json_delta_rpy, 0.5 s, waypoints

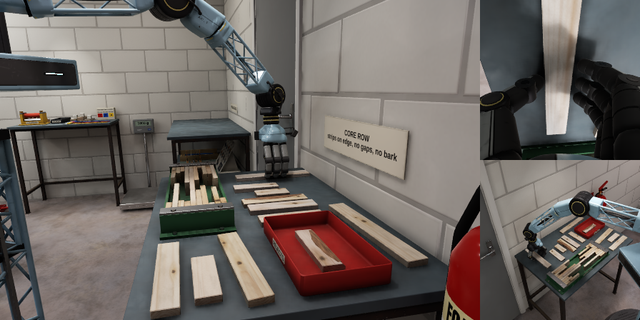R 654 610 27, 4 -9 -99, 43 -90 10, 48, tips 0 -37 175, 30 34 178, 0 35 178, -30 35 178. Camera 855 -523 336, -27 94 -22, 96 27 -3

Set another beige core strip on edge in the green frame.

{"arm": {"position": {"x": -1.8, "y": 3.5, "z": -2.2}, "rotation": {"roll": -0.4, "pitch": -0.2, "yaw": 0.5}, "grip": 0.16, "thumb": {"thumb_x": 0.0, "thumb_y": 6.4, "thumb_z": 0.9}, "index": {"index_x": 0.0, "index_y": -9.0, "index_z": -0.4}, "middle": {"middle_x": 0.0, "middle_y": -9.4, "middle_z": 0.0}, "ring": {"ring_x": 0.0, "ring_y": -9.9, "ring_z": 0.0}}}
